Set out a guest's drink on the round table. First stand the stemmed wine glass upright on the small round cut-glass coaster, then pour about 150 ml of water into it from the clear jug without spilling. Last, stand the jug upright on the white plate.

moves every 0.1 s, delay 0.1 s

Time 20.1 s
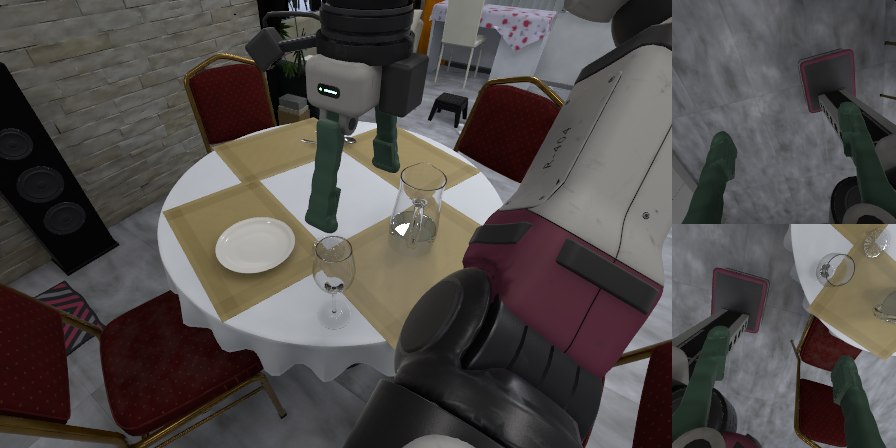C542 R506550316500600500558500582100e563510320 L414550201500600500557500582100e441499148

hold
R500498500 L500498500
R500493500e500494500 L500493500e500494500
R500487500e500487501 L500487500e499487500
R500482500e500482501 L500482500e499481500
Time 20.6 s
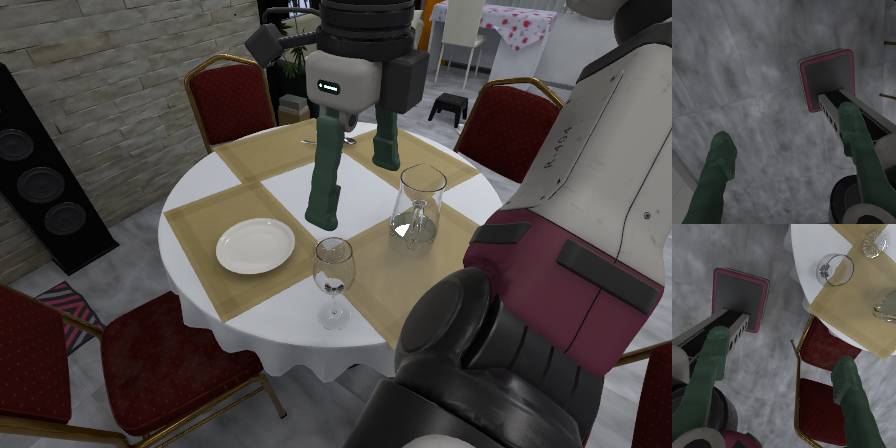C542 R506550316500600500558500582100e563511320 L414550201500600500557500582100e442500148

R500478500e500478498 L500478500e501479501
R500474500e500475495 L500474500e503478501
R500477500e500477497 L500477500e502479501
R500480499e500480500 L500480500e500480500
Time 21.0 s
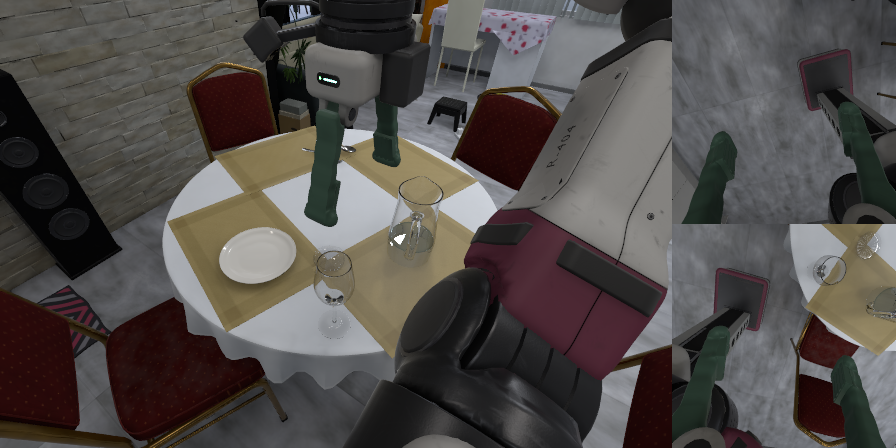C542 R505548317500600500558500582100e563509319 L414548202500600500557500582100e442498149

R500481500e500481501 L500481500e500480500
R500480500e500480500 L500480500e500480500
R500481500e500481501 L500481500e499481499
R500481500e500481501 L500481500e499481499
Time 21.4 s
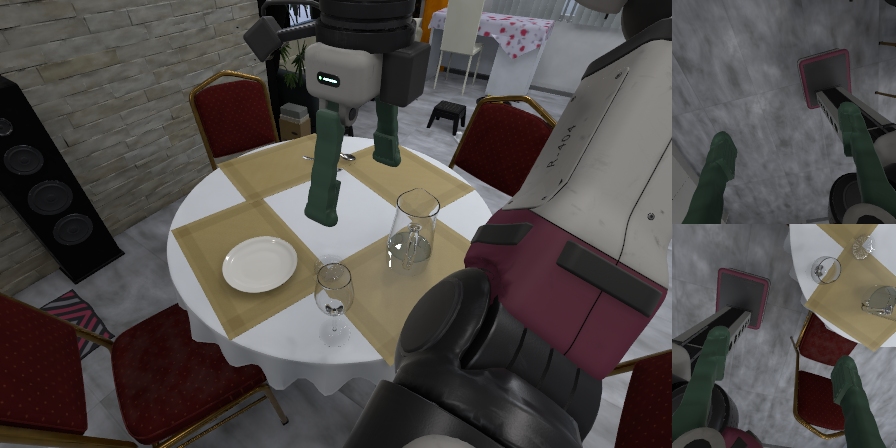C542 R506548316500600500558500582100e563510318 L414548201500600500557501582100e442499149

R500481500e500481501 L501481500e500480500
R500480500e500480500 L501480500e500480500
R500479500e500480500 L500479500e500480500
R500479500e500480500 L500479500e500480500
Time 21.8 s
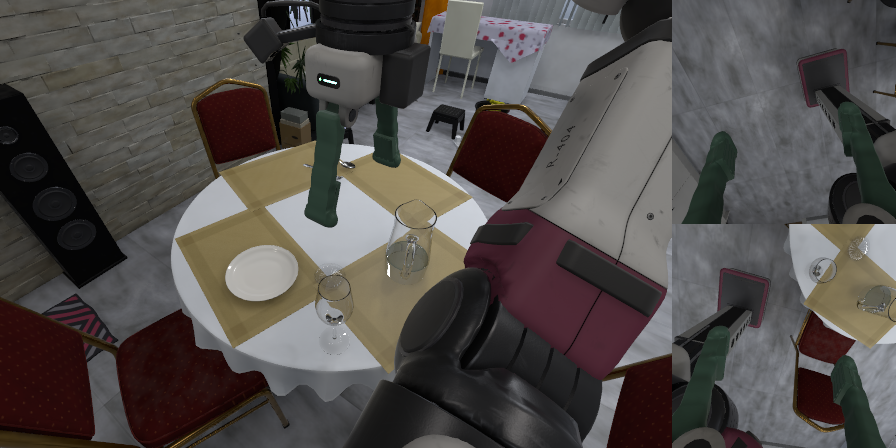C542 R506548316500600500558500582100e563510319 L415549202500600500557500582100e442499149

R500480500e500480500 L500480500e500480500
R500482500e500482501 L500482500e499481499
R500486500e500485505 L500487500e497483498
R500492500e500491505 L500493500e497489498
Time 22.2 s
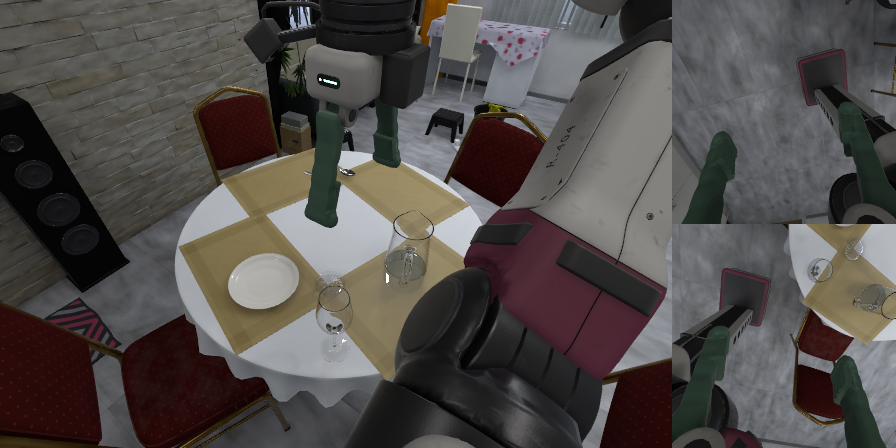C542 R506549316500600500558500582100e563510319 L414549202500600500557500582100e442499149

hold
hold
hold
hold
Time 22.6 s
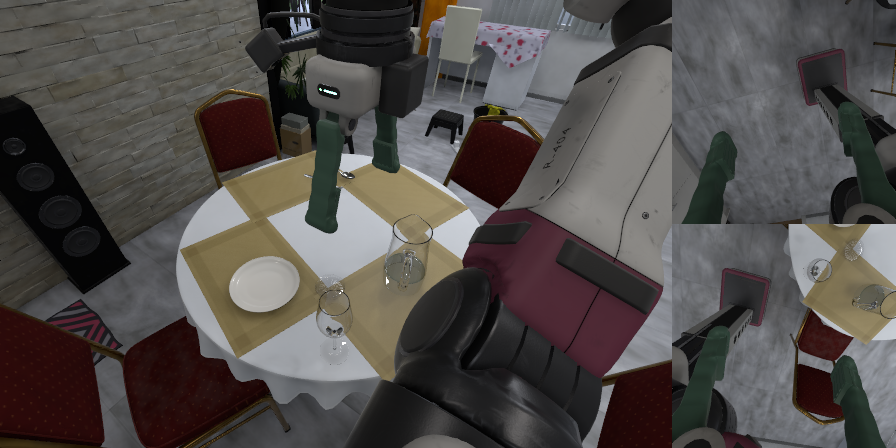C542 R506550316500600500558500582100e563510320 L415551202500600500557500582100e441499148

hold
R499500499499501501500
R495501496496503502500
R490502492491506504500
R485503489486509506500
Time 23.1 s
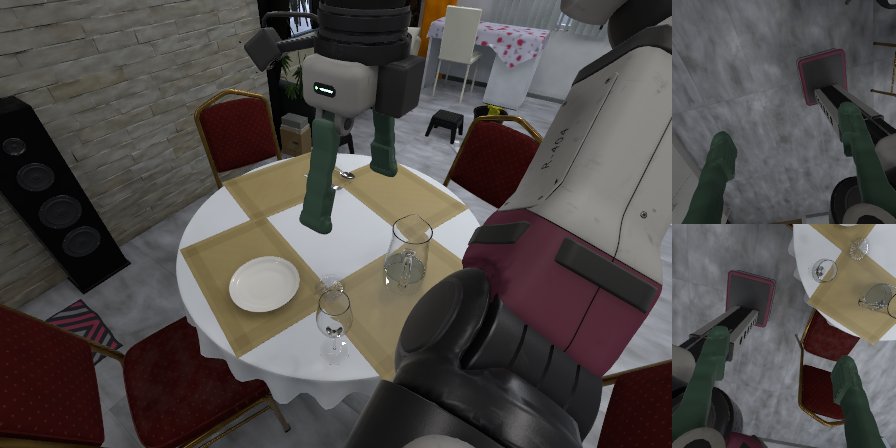C542 R504551315498600496560505580100e563511321 L414550202500600500557500582100e441499148

R480502485481513507500
R475499483475518507500
R471494482469523507500
R466488484463528505500
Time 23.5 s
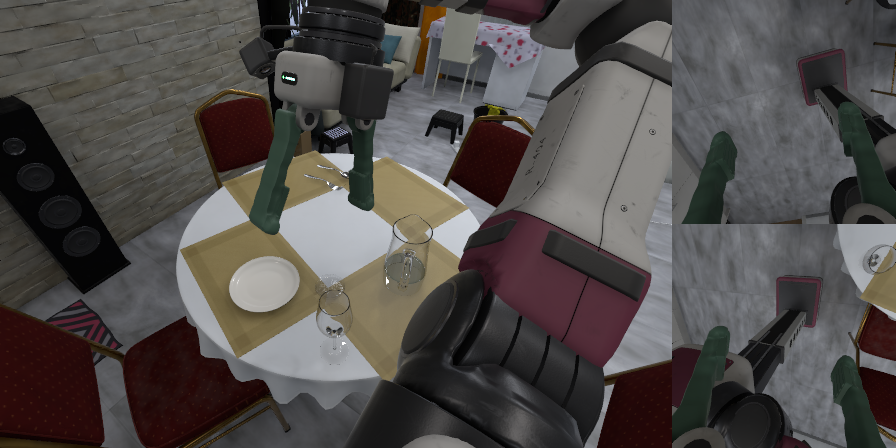C542 R493550307480590461577539551100e561518328 L414551202500600500557500582100e442499148

R464481490456532502500 L500499500
R462475500449536499500
R461471516443538494500
R463471536437539489500
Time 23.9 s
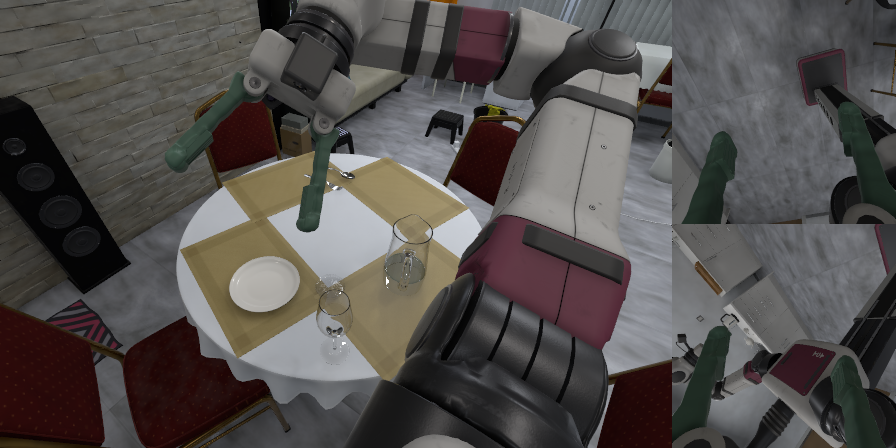C542 R477540307451546426585543470100e561532335 L414550201500600500557500582100e442499148

R466477557430540485500
R473490579423538483500
R485511599417536482500
R500537611413533482500
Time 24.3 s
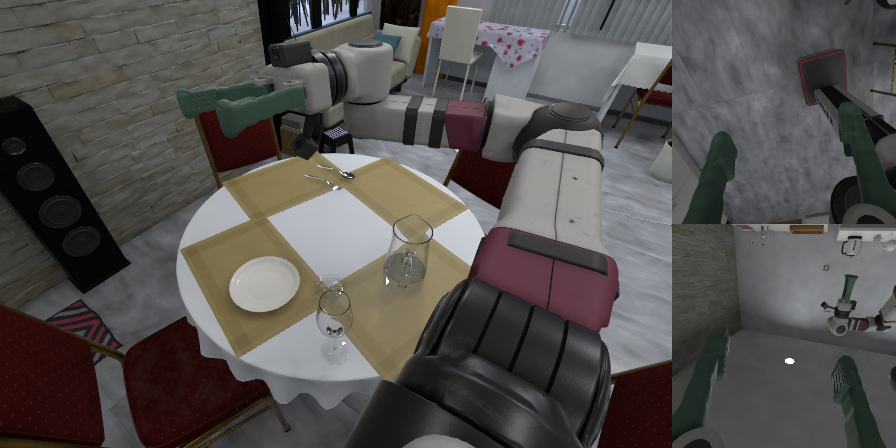C542 R466535334419491442557466425100e563547337 L414550201500600500557500582100e442499148

R517567615410532484500
R534597607410533488500
R543616586421534489500
R540614557441531487500
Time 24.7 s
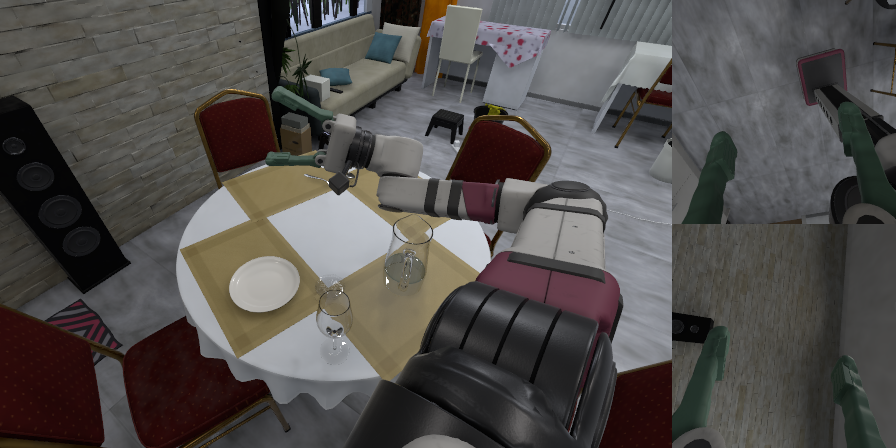C542 R476568380403481515521403511100e572569330 L414550201500600500557500582100e441499148

R531598535461526483500e504533481
R524583522475521481500
R522571515482519481500
R523563510484518481500
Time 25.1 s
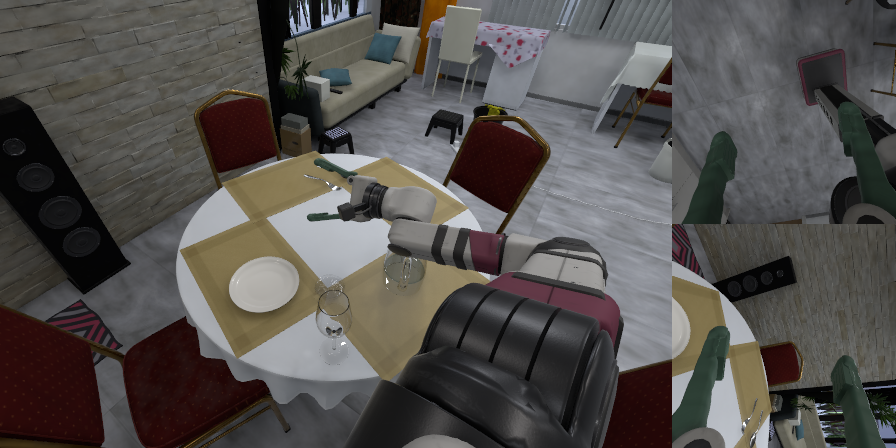C542 R489609394416521550513418556100e574584321 L414550201500600500557500582100e441499148

R525555506486517483500
R526548501487515485500
R524541498489514487500
R521534496491513489500
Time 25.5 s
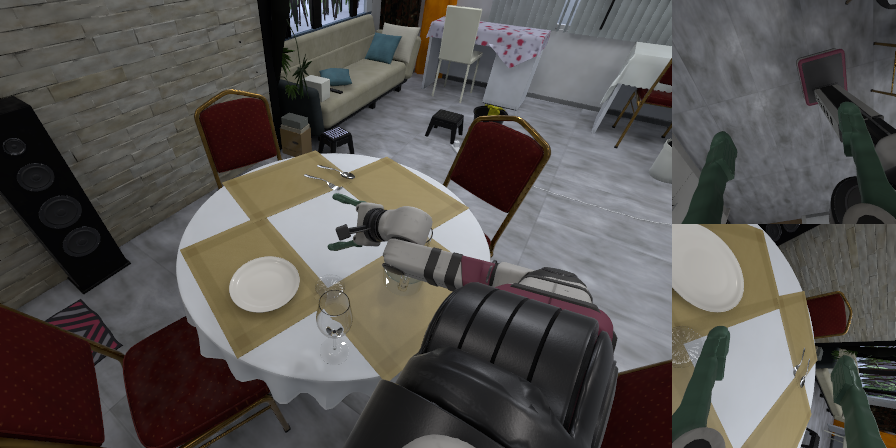C542 R500633396439551561509428569100e572593316 L414550201500600500557500582100e441499148

R518528495492511491500
R515521495493508493500
R511515496495506494500
R507510498497504496500
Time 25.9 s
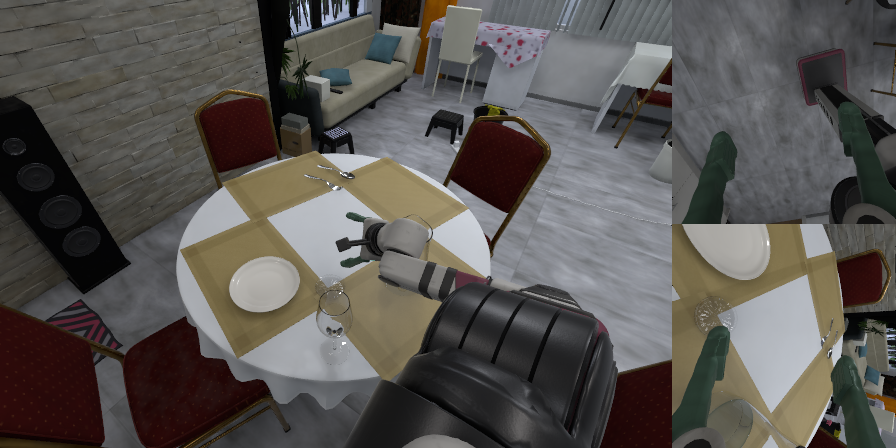C542 R508644394455564563512435575100e570598312 L414551201500600500557500582100e442499148

R504504499
hold
R500500500
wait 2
R502501495498501499500
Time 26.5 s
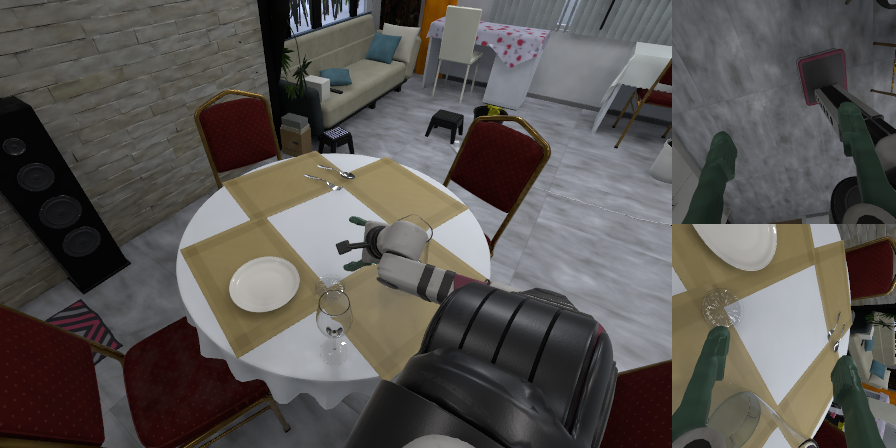C542 R509646394458566562512436576100e569600312 L414550201500600500557500582100e441499148

R505502489496502498500
R510503481493502496500
R514505473491502495500
R518507464488503496500
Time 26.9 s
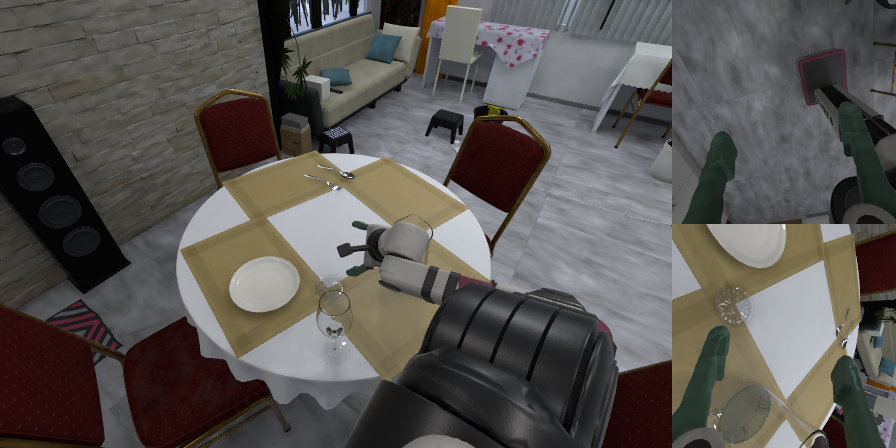C542 R512647388463573558511441580100e574597310 L414550201500600500557501582100e442499148

R519508459486504497500
R516509457486504499500
R512509457487503502500
R506508459488504506500
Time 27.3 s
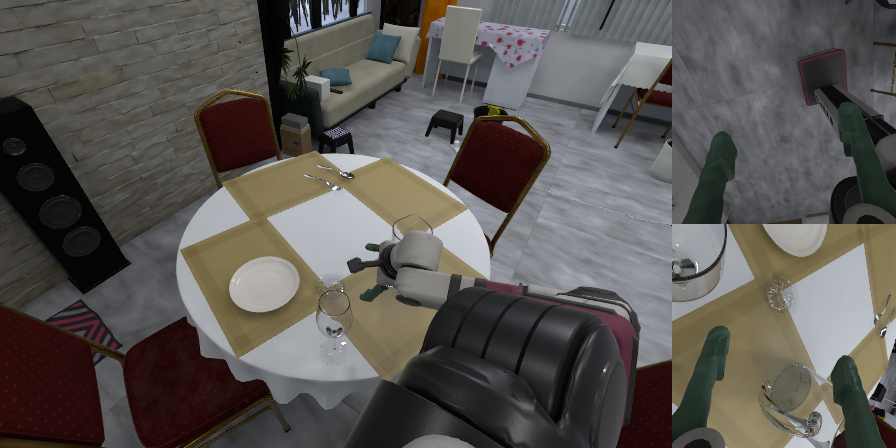C542 R520651370468584545515457589100e583590304 L414550201500600500557501582100e441499148

R499507463489504510500
R494505469490504513500
R492503475492504514500
R490501480493504515500
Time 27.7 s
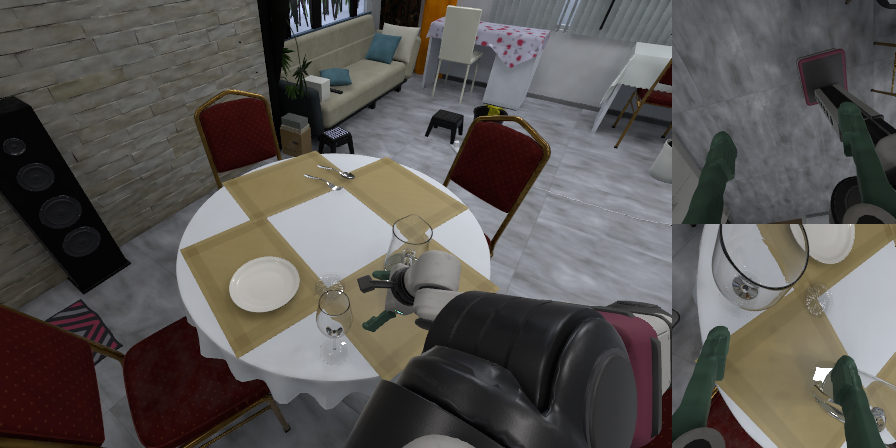C542 R519653355458584535526474593100e588589297 L414550201500600500557501582100e441499148

R490499485494504516500
R490497487495505516500
R491495489496505516500
R493495491497504514500
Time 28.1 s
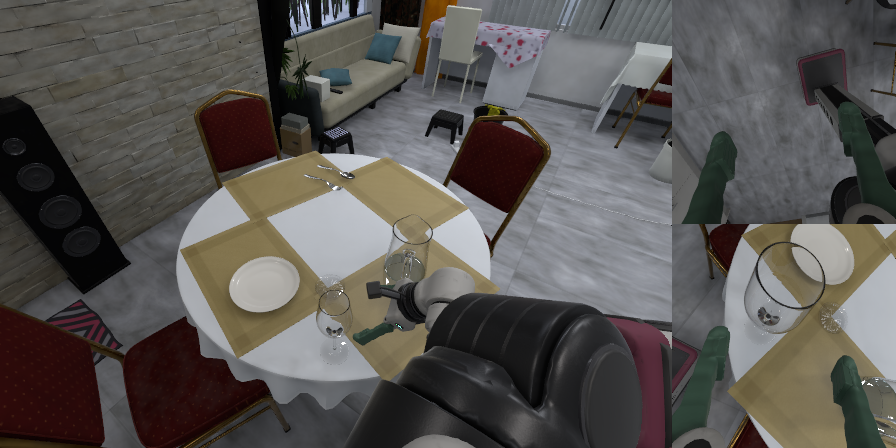C542 R515653348443576532536488593100e589589292 L414550201500600500557501582100e441499148

R495495493498503511500
R496496495498502509500
R497498497499501506500
R499499499
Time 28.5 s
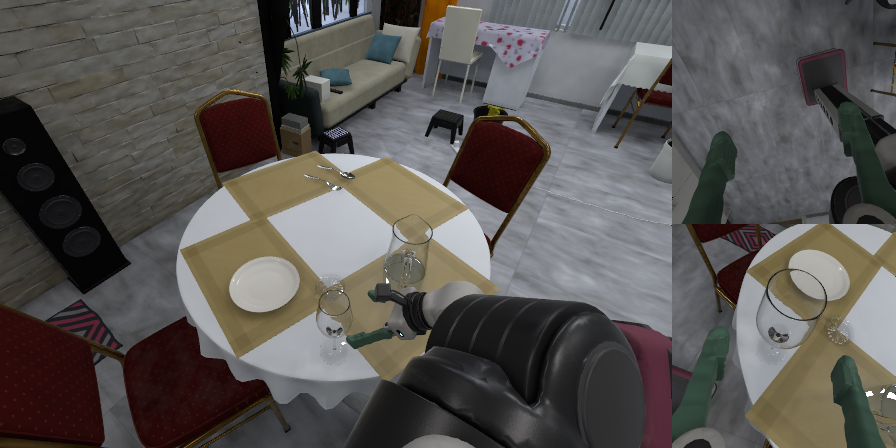C542 R513651345431565532542499591100e590589288 L414550201500600500557500582100e441499148

hold
hold
hold
R497504502
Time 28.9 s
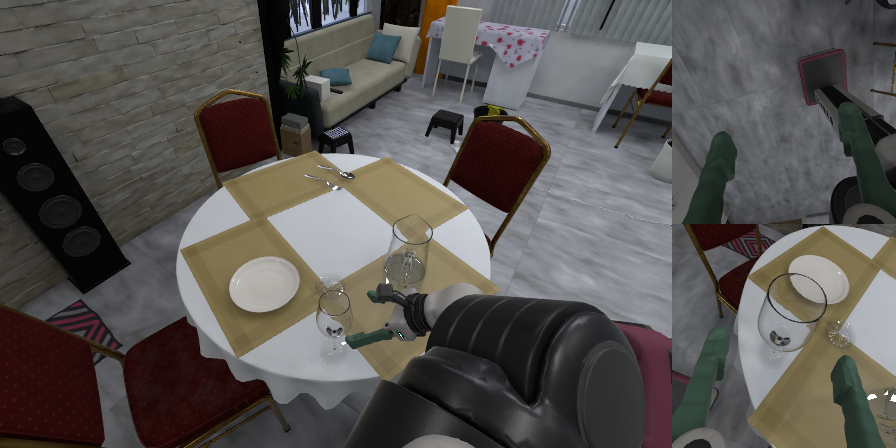C542 R513651345431564532542500591100e591589287 L414550201500600500557500582100e441499148

R492508504
R486512507
R481516510
R479519511
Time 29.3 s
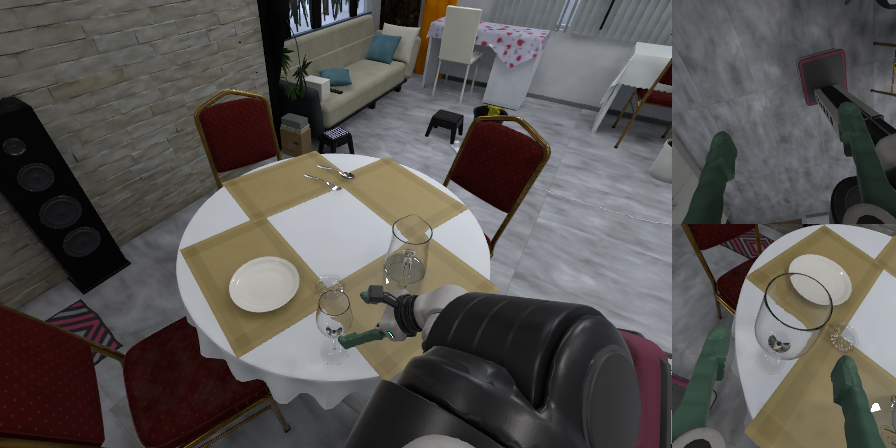C542 R507656348430564532542500591100e584598288 L414550201500600500557500582100e441499148

R479520510
R481517509
R485513507
R490509504
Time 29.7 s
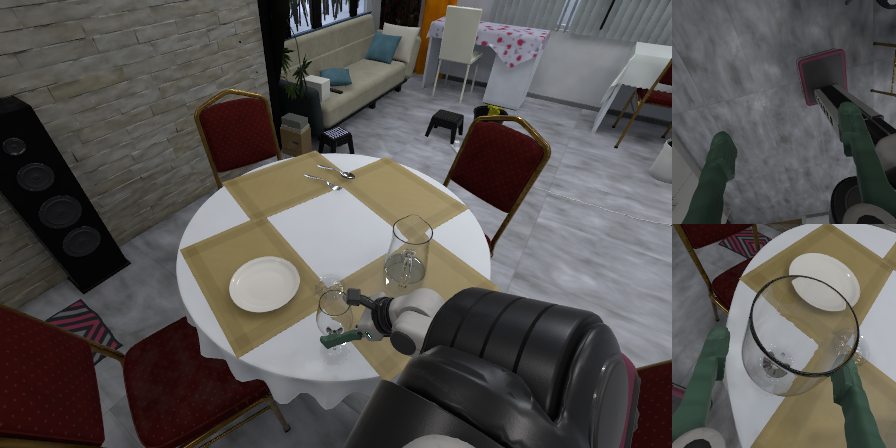C542 R498664352430564532542500591100e574608289 L414550201500600500557500582100e442499148

R495506503
R498503502
hold
hold
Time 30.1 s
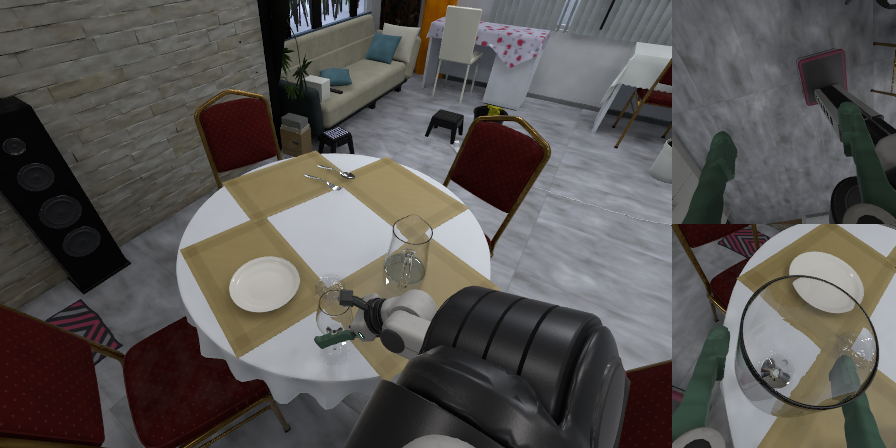C542 R497665353431564532542500591100e572609289 L414550201500600500557500582100e441499148

R500500499500501500470
hold
hold
hold
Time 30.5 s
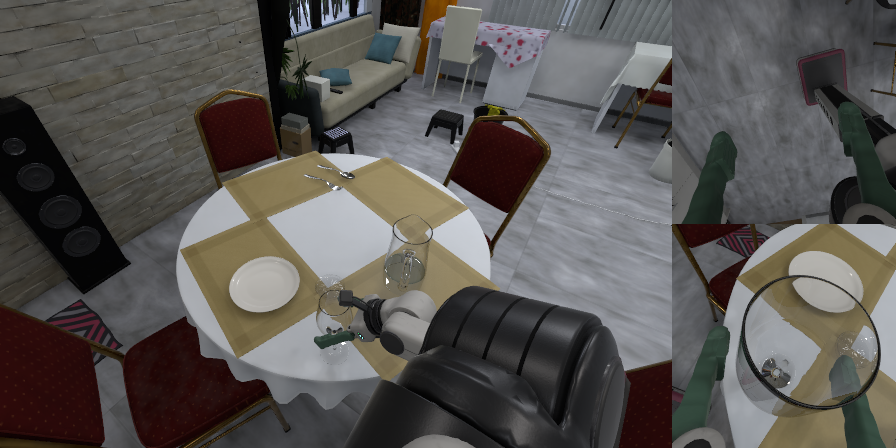C542 R497665353431564533543500590098e572610289 L414550201500600500557500582100e441499148

hold
hold
hold
hold
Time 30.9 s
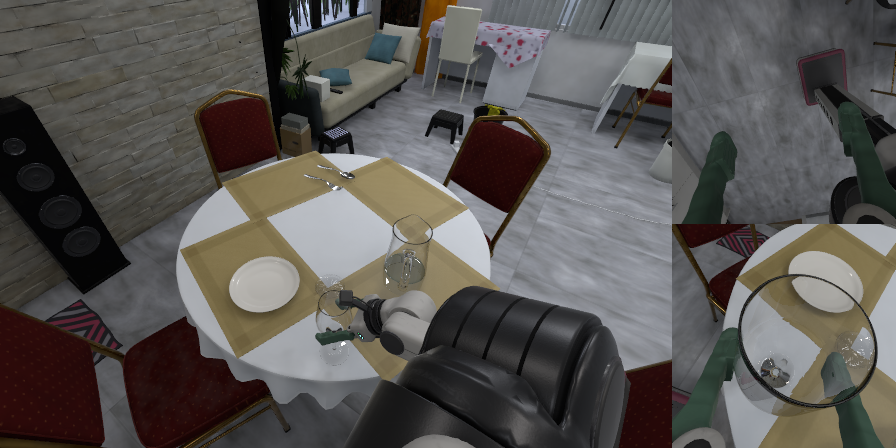C542 R497665353431564533543500590082e572610289 L414550201500600500557501582100e441499148

R500499500
R500494500
R500488500
R500482500
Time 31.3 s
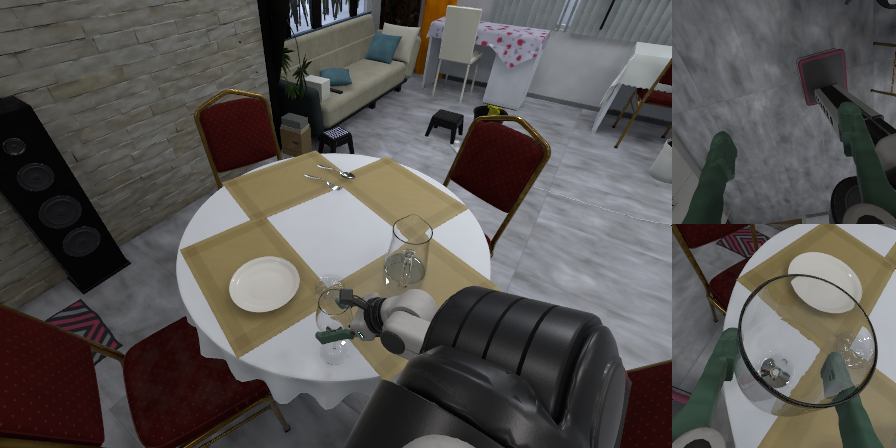C542 R497664352431564533543500590081e572609289 L414550201500600500557501582100e441499148

R501477500
R500479500
R499485500
R500493500
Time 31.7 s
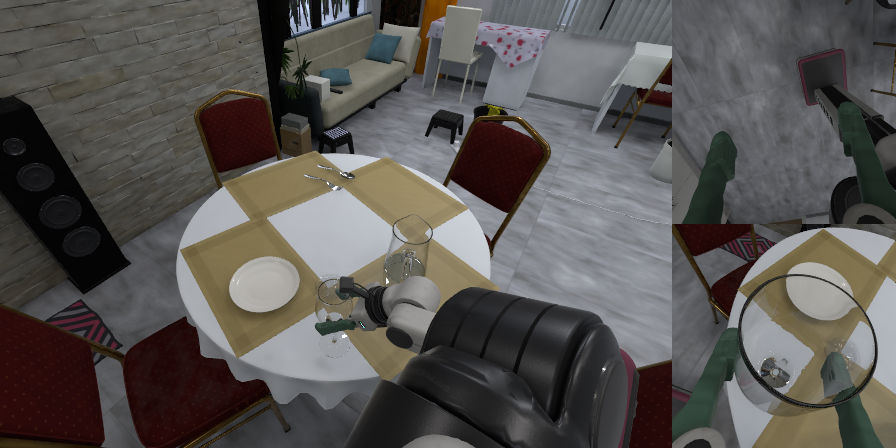C542 R497655353431565533543500590081e576605291 L414550201500600500557500582100e441499148

R500498500
hold
hold
R499500509500502500500
R497500520500506500500
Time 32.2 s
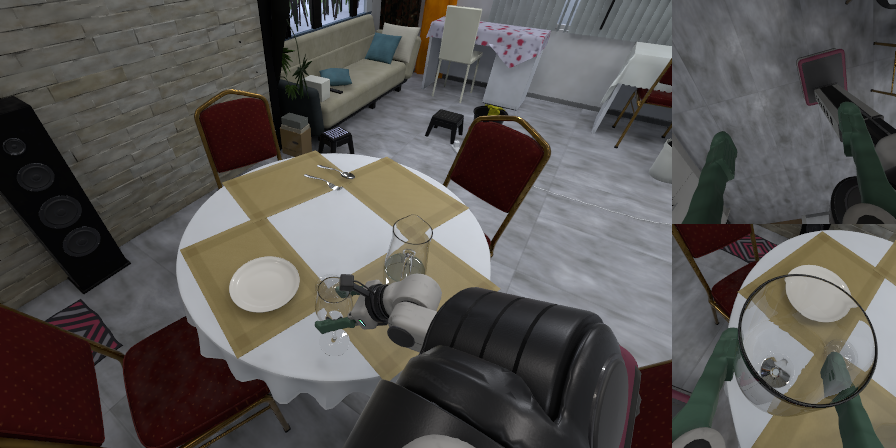C542 R497654353431564533543500590081e577604292 L414550201500600500557501582100e441499148

R495500533500511500500
R493501543500515500500
R491501548500517500500
R489501548501518500500
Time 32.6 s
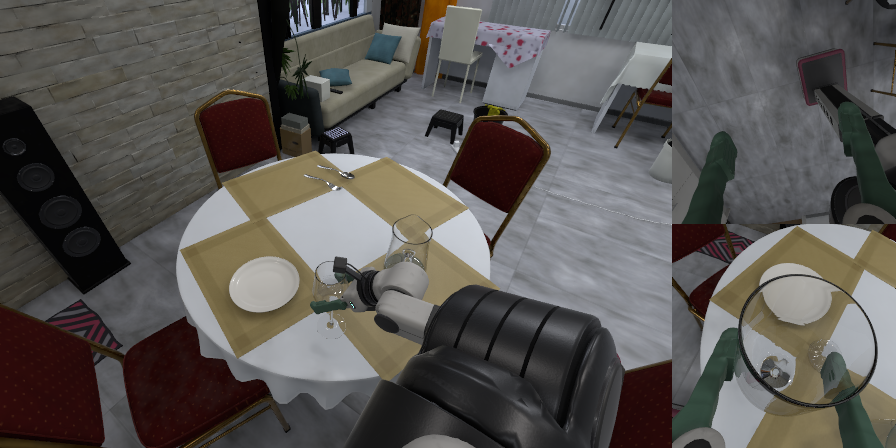C542 R494654366436564542556501583081e570607298 L414550201500600500557500582100e441499148

R490501546501518499500
R491501542502517498500
R494501536505514494500
R498502529508511491500
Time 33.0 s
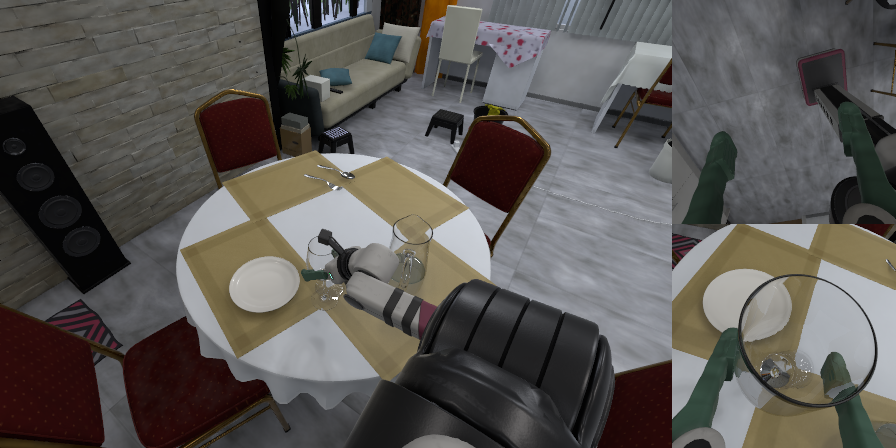C542 R490655387450564558575499566081e555612306 L414550201500600500557500582100e441499148

R501503521509507489500
R502505514508503489500
R502508507505501493500
R501510502503501497500
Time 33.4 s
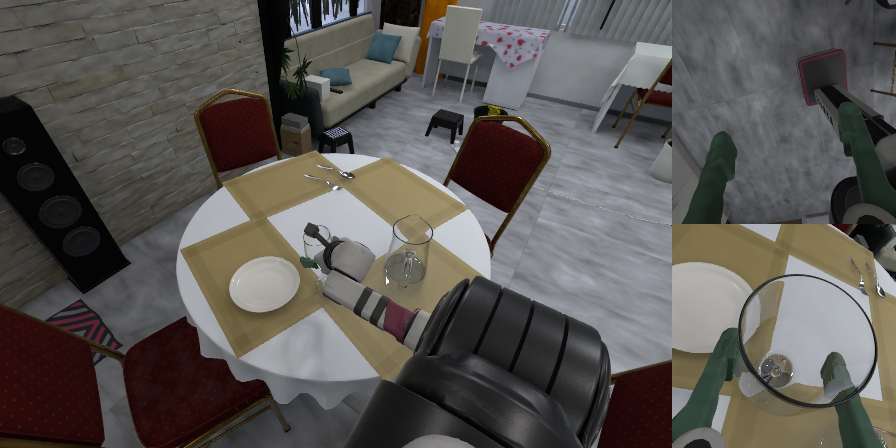C542 R490657398467563570580478556081e542616309 L414550201500600500557500582100e442499148

R499511499
R498509498
R497506497
R496503497499500501500
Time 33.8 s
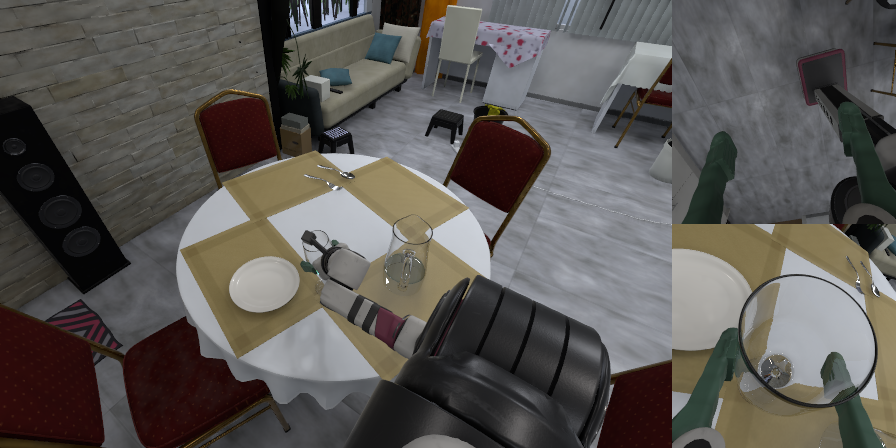C542 R489662398469562572580476555081e540617308 L414550201500600500557501582100e441499148

R498501499498500502500
R501501500497500504500
R505501503496500506500
R509501505495500507500
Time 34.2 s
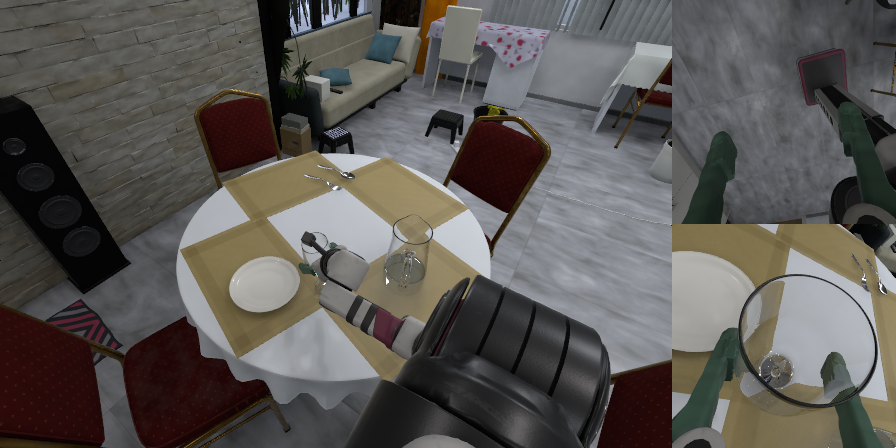C542 R489663397467563570581481556081e540617308 L414551201500600500557500582100e442499148

R510502506494500507500
R509502505495500507500
R507503504496500506500
R506503504497500504500
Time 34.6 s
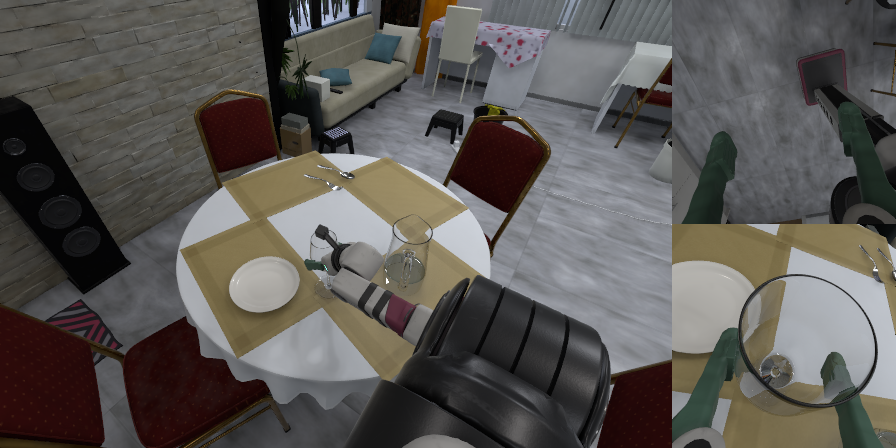C542 R492664400459564565582495557081e544614312 L414550201500600500557500582100e441499148

hold
R501502501499500500500
hold
R501502500
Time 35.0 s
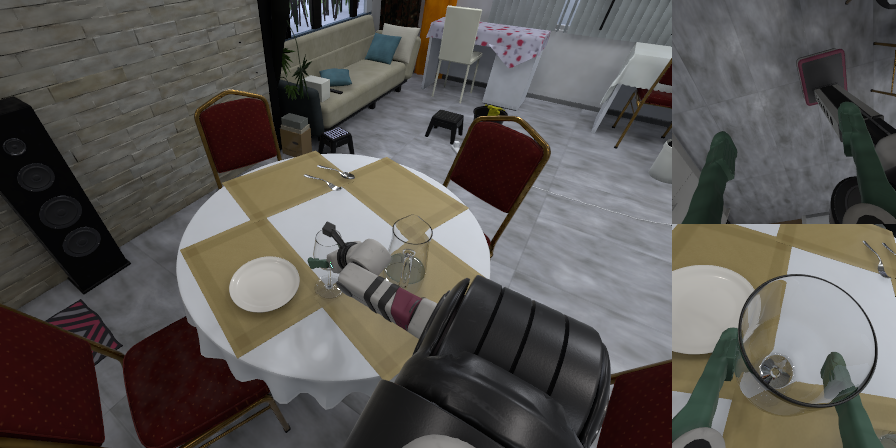C542 R494664401456564563582500557081e545613313 L414551201500600500557500582100e441499148

hold
hold
R501502500500500500519
hold
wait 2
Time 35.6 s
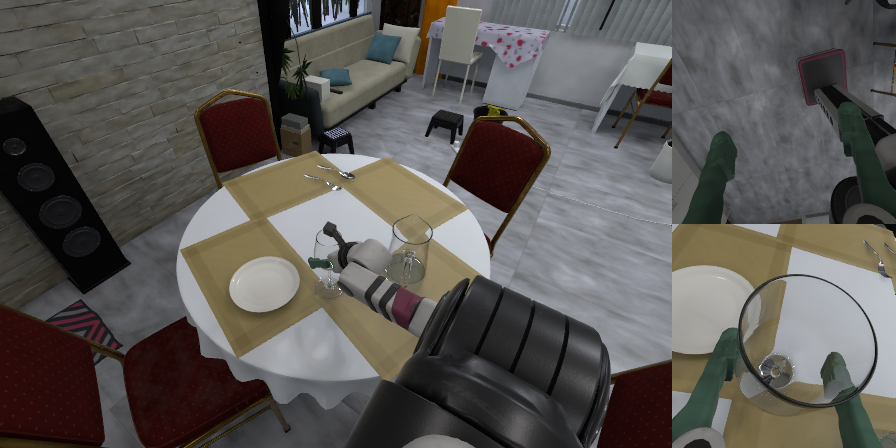C542 R494664401456564563582501557081e545612313 L414551202500600500557500582100e441499148

hold
hold
hold
hold
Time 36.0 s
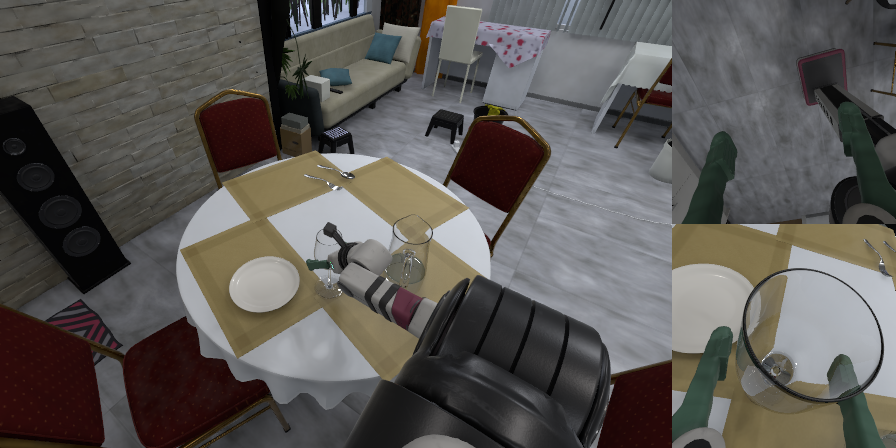C542 R494665401456564563582500557100e545613313 L414550201500600500557501582100e441499148

hold
R501497498
R503494494
R507490490
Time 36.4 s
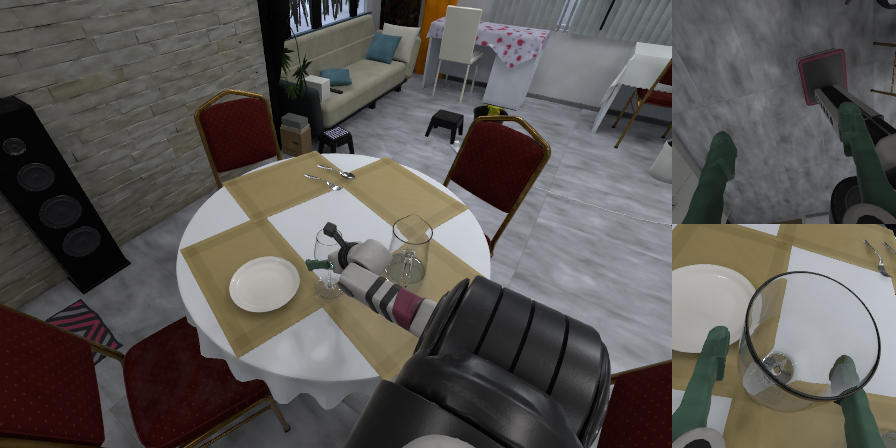C542 R495663399456564563582500557100e547612312 L414550201500600500557500582100e442499148

R510486486
R513482482
R515479480500500500474
R516479481501498501500
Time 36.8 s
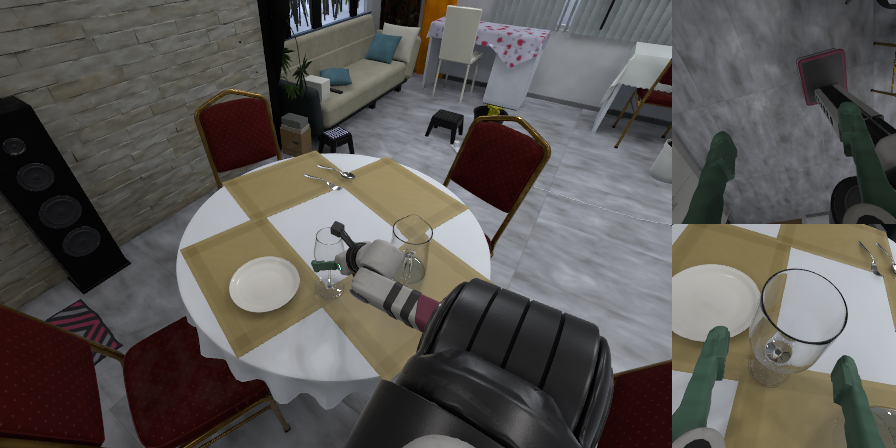C542 R500656392457564563582500557100e559610308 L414550201500600500557501582100e441499148

R516479485503496502460
R518480490505494504460
R520482493506492505460
R519484496507491505460
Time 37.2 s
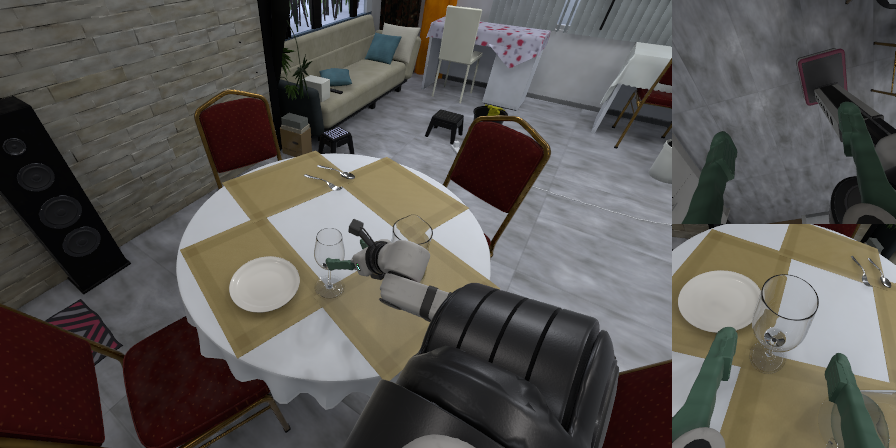C542 R507648387450559563578500562084e570604305 L414551201500600500557500582100e442499148

R516487499507491505467
R512491500505493504500
R508494500503496502500
R504497500501498501500
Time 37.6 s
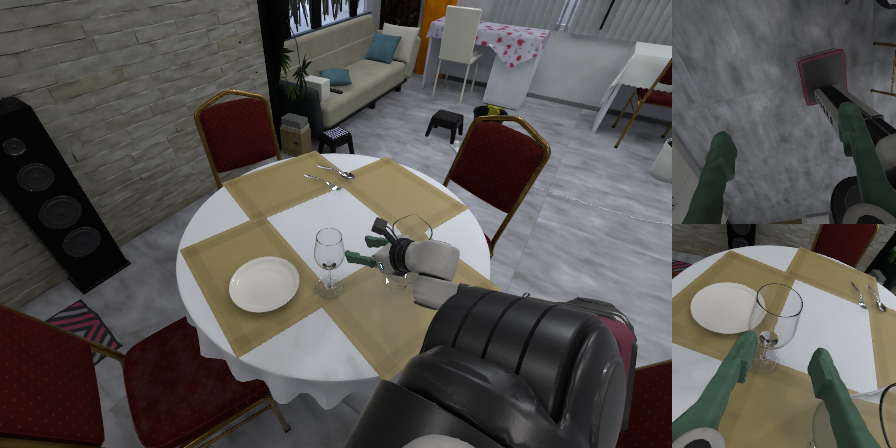C542 R514642386439551561570499571048e579595305 L414550201500600500557500582100e441499148

hold
hold
hold
R501500500
R505498500502498501500
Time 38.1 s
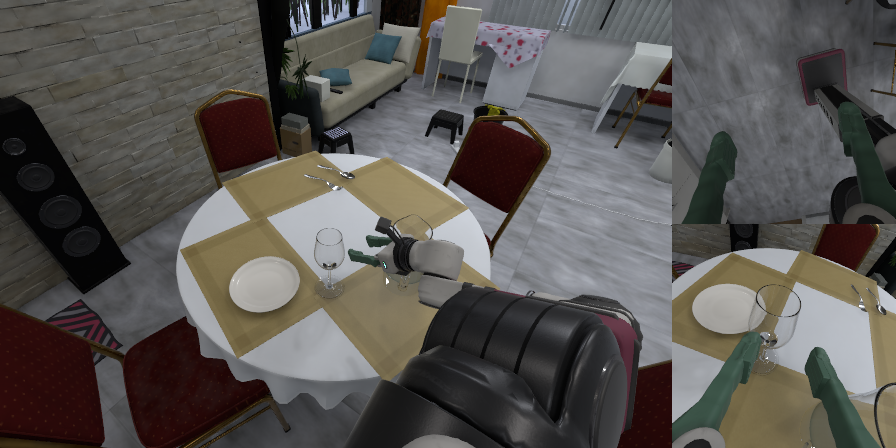C542 R514642386438550561570499572046e580594305 L414550201500600500557500582100e441499148

R511494501504495502500
R516491500505492503500
R517490499505491503500
R514492498504493502500
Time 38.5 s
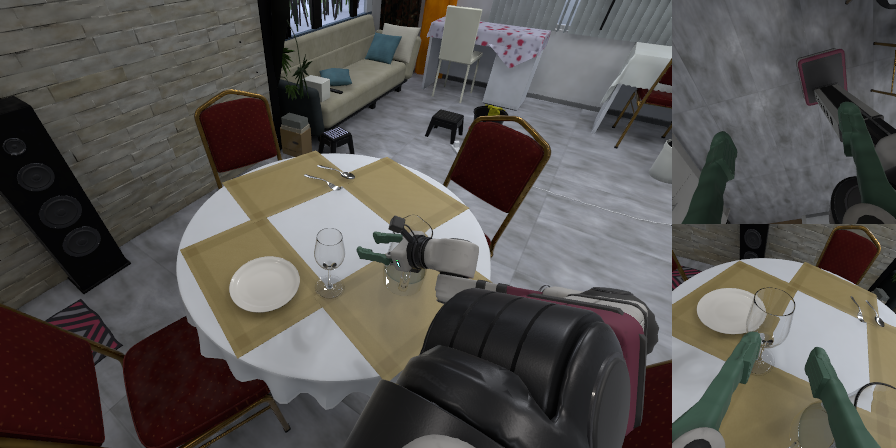C542 R520638386430544557562497579046e584588305 L414550201500600500557500582100e441499148

R508495498502496502500
hold
hold
hold
